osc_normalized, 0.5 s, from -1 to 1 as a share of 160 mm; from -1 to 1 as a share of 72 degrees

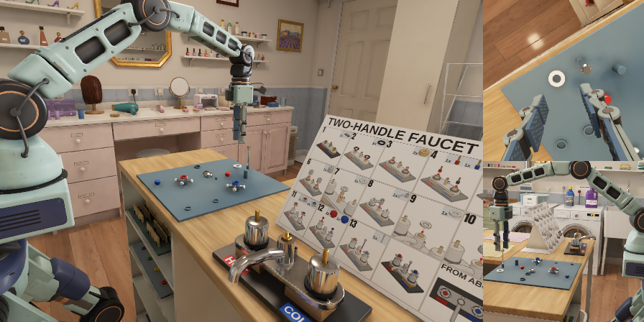R 654 130 133, 0 -1 -100, -25 -97 1, 45. Base. Camera 90 -685 362, 55 77 -31, 82 -57 3

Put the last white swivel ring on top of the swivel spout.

[0.030, 0.049, -0.155, -0.001, -0.001, -0.008, 0.34, 0.000, 0.000, 0.000]
